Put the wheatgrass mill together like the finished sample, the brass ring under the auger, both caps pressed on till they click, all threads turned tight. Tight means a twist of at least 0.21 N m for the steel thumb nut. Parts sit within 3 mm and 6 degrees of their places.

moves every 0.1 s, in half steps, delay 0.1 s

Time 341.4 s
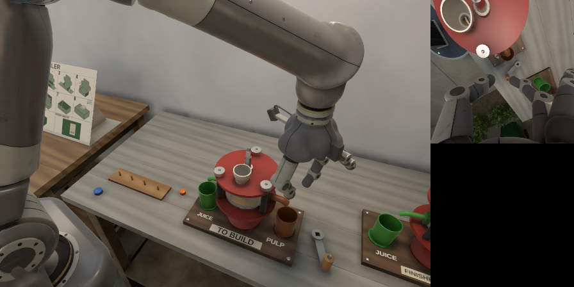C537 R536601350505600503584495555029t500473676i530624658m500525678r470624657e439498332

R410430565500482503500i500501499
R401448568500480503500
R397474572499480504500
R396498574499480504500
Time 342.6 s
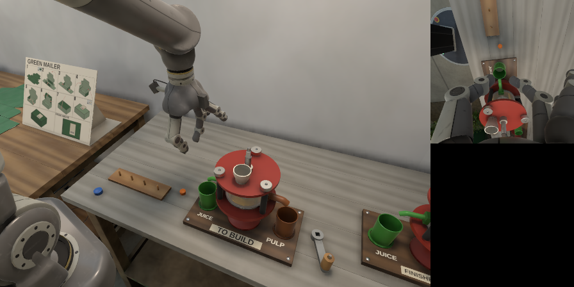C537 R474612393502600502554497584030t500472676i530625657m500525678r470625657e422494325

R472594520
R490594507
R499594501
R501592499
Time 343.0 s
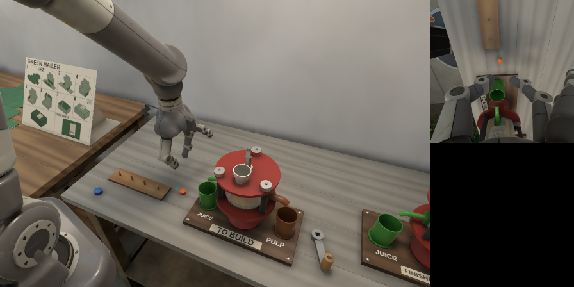C537 R469630397501600502551498586030t500472676i530625657m500525678r470625657e424496335

R501584499501498499500
R504570499
R501548499e511518537
R501526499e504512521
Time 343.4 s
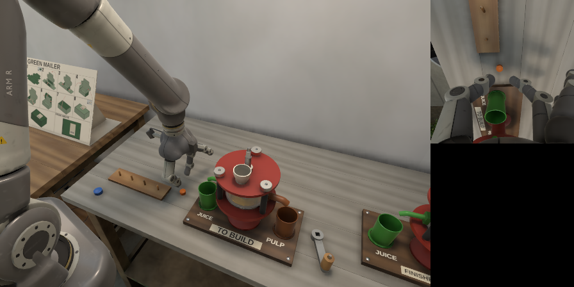C537 R469648397502600502550498586030t500472676i530625657m500525678r470625657e429501348

R500510500
hold
hold
hold
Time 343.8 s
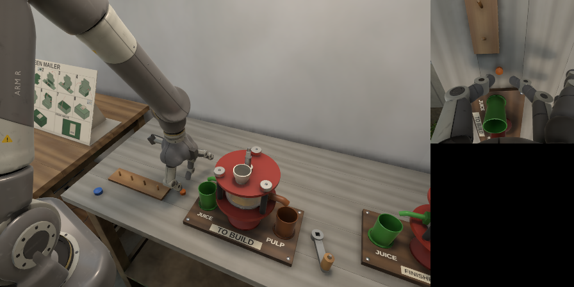C537 R469651397502600502550497586030t500472676i530625657m500525678r470625657e430503351

R499504499
R497510497
R494520497
R493526499
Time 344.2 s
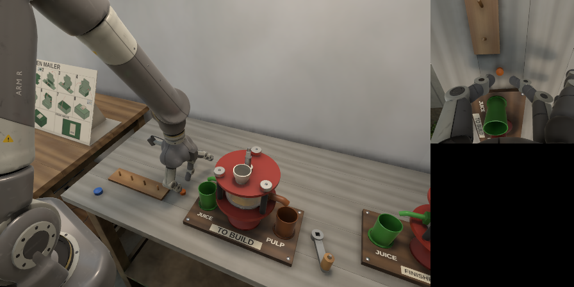C537 R468653397502600503550497586030t500472676i530625657m500525678r470625657e430503351

R494530497
R499530499
R500522500
R500512500
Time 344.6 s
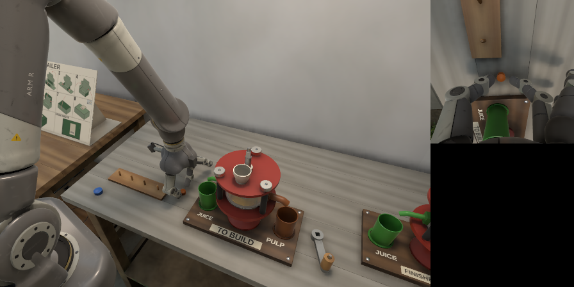C537 R468659397502600502550497586030t500472676i530625657m500525678r470625657e432506356

hold
hold
R500500500t500505500m500496500
Rm500495500
Rt500506500
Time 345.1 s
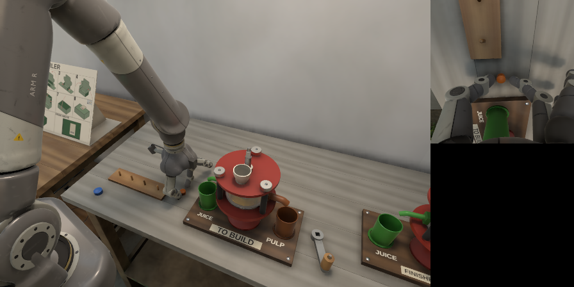C537 R468660397502600503550497586026t500474676i530625657m500524678r470625657e433506357

Rt500506500m500495500
Rt500506500m500495500
Rt500506500m500495500
Rt500502499i500499501m500497499r500499501
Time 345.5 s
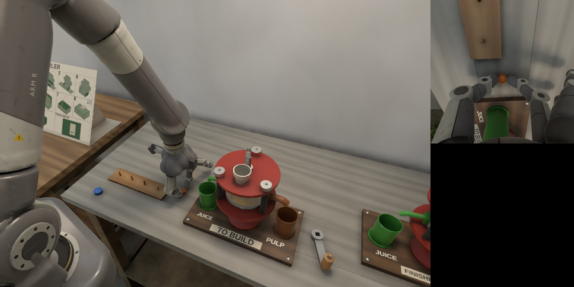C537 R468660397502600503550497586017t500479676i530625657m500519678r470625657e433506357

Rt500504498i500495505m500492497r500495504
Rt500507497i500493506m500487495r500493506
Rt500507497i500493506m500488495r500492506
Rt500509497i500492506m500488496r500492506
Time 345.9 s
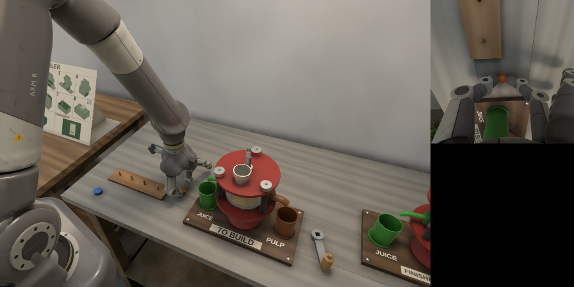C537 R468660397502600503550497586014t500480676i530619662m500518678r470618662e433506357

Ri500492506r500492506
Ri500492506m500488496r500492505
Rt500508497i500492505r500492505
Ri500492505r500492505
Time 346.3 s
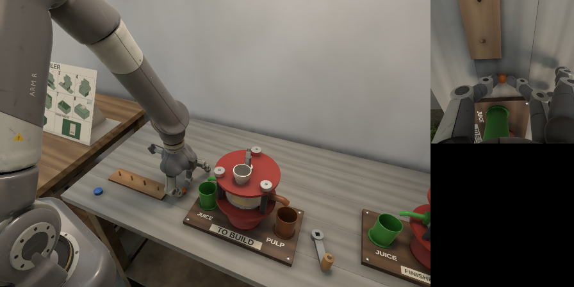C537 R468660397502600503550497586014t500481676i530609669m500518678r470608669e433506357

Ri500494504r500492505
R500492500i500494504r500492504
R500480500i500496502r500492504
R500452500i500499500r500493503
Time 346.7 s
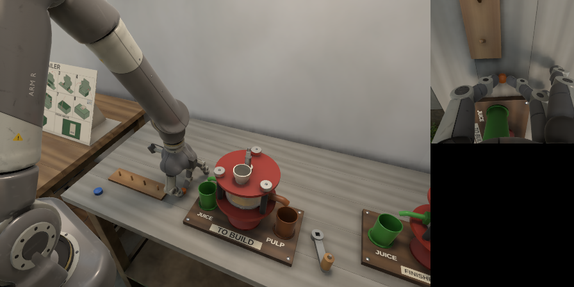C537 R468659397502600503550497586014t500481676i530603673m500518678r470600674e432506356

R500424500
R500406500i500498501r500498501
R501398499
R504394496499502501500
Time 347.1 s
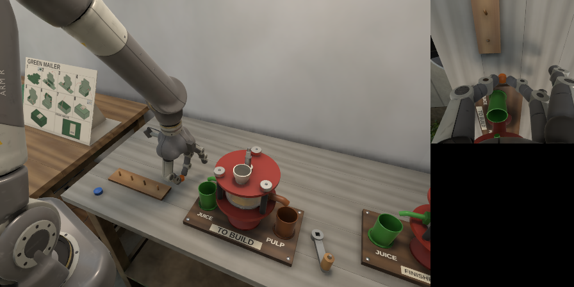C537 R468639396502600503550496586014t500481676i530600674m500518678r470595676e425498341

R511394491
R531394480499506501500
R552396467497510500500
R569402453497512500500
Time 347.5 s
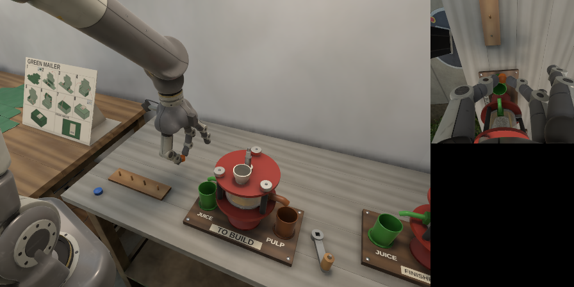C537 R472619393502600503553496585014t500481676i530599675m500518678r470595676e422494328

R580410445499514501500
R585414443499516501500
R588414443499516499500
R590422440499516499500
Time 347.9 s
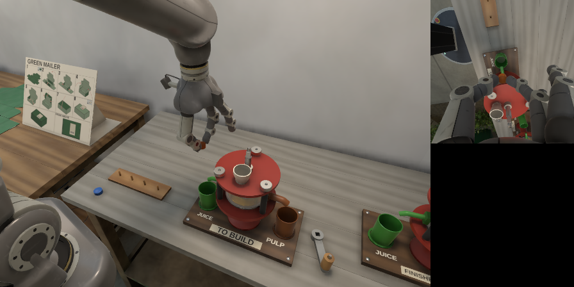C537 R492596380502600503563497577014t500481676i530599675m500518678r470595676e421493316

R595432436499518501500
R600458433499518501500
R603482430499518499500
R604504429499520499500
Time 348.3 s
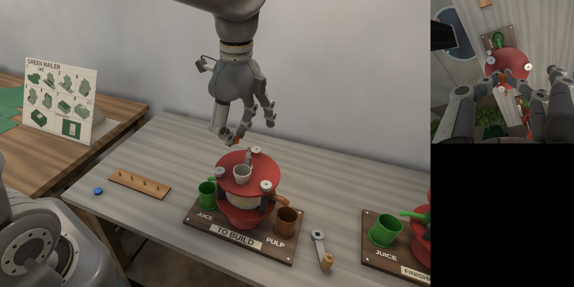C537 R513586365502600503573497568014t500481676i530599675m500518678r470595676e426493320

R602524429499520499500
R600546430499518499500e562524559
R596562435499518499500e572530558
R592574439499516499500e581536549
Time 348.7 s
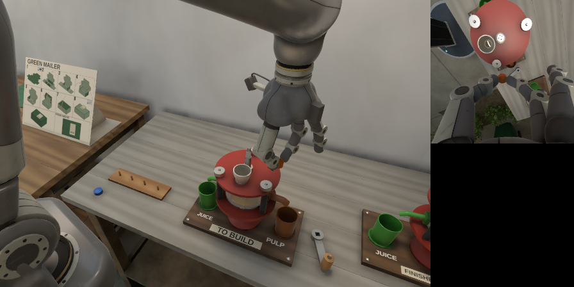C537 R532593352502600502581498558014t500481676i530599675m500518678r470595676e436497329

R589580439500516497500e585542539
R589582439500516497500
R586584442500516497500
R573588449500514497500
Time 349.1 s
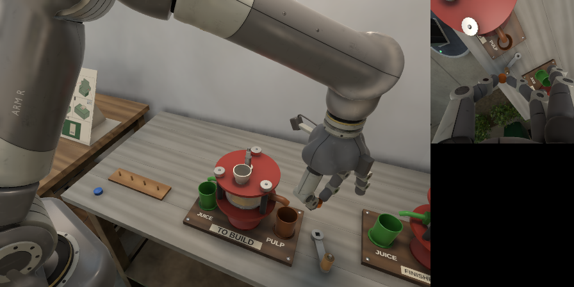C537 R554612337501600501589498547014t500481676i530599675m500518678r470595676e461510340

R558592462500510497500
R534592477501506496500
R514590491
R504576499500502497500
